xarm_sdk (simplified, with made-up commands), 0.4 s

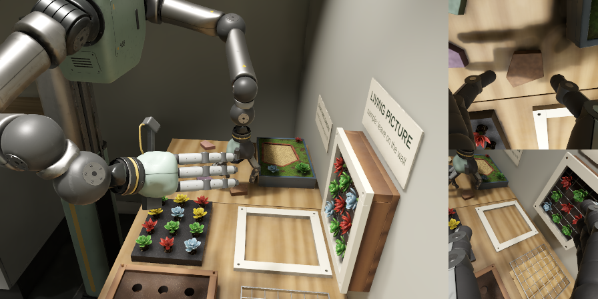R 464 -472 355, 56 74 -37, 81 -41 42, 126, tips 0 -75 145, 23 74 147, 0 74 147, -23 74 147. L 489 -32 59, -1 1 -100, 99 -14 -1, 67, tips 0 43 145, 23 -100 131, 0 -42 147, -23 -100 131. Base. Camera 600 -1016 721, -14 86 -49, 98 17 1
right.set_servo_cartesian([463.6, -471.6, 355.0, 131.0, -56.1, 107.2])
right.set_gripper_position(850)
right.move_thumb(0.0, -75.3, 145.1)
right.move_index(23.0, 73.6, 146.7)
right.move_middle(0.0, 73.6, 146.7)
right.move_ring(-23.0, 73.6, 146.7)
left.set_servo_cartesian([488.6, -32.1, 59.3, -179.5, -0.3, 81.7])
left.set_gripper_position(454)
left.move_thumb(0.0, 43.4, 145.0)
left.move_index(23.0, -100.3, 131.3)
left.move_middle(0.0, -41.7, 146.8)
left.move_ring(-23.0, -100.3, 131.3)
base.move(0.0, 0.0, 0.0)

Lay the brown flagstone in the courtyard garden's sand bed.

right.set_servo_cartesian([463.7, -472.1, 354.9, 131.1, -56.1, 107.1])
left.set_servo_cartesian([491.2, -38.0, 40.0, -179.6, -0.3, 81.8])
left.set_gripper_position(435)
left.move_thumb(0.0, 41.4, 145.0)
left.move_index(23.0, -102.9, 128.7)
left.move_middle(0.0, -39.7, 146.9)
left.move_ring(-23.0, -102.9, 128.7)
base.move(-0.1, 0.0, 0.0)
